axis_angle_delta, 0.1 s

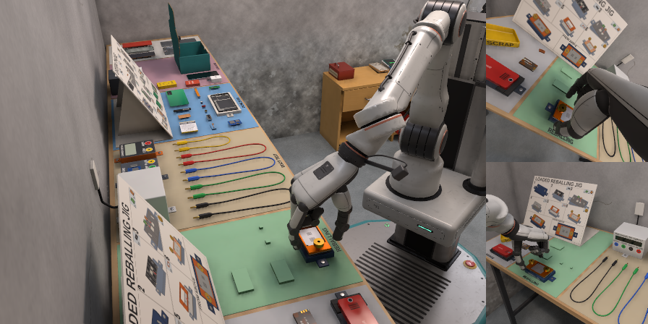R 624 27 52, 0 1 -100, 86 -50 -1, 48, tips 23 19 177, 22 114 178, 8 62 106, -14 58 94, -31 55 85. Base. Camera 1254 452 721, -59 -61 -53, -70 71 -4

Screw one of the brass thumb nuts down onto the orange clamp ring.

position: -0.1 0.2 0.3; rotation: 0.44 0.77 -0.46 0.1; gripper: 4.9; thumb: -0.1 0.0 0.0; index: 0.0 0.0 0.0; middle: 0.0 0.0 0.0; ring: 0.0 0.0 -0.1; little: 0.0 0.0 0.0
base: 0.0 0.0 0.0
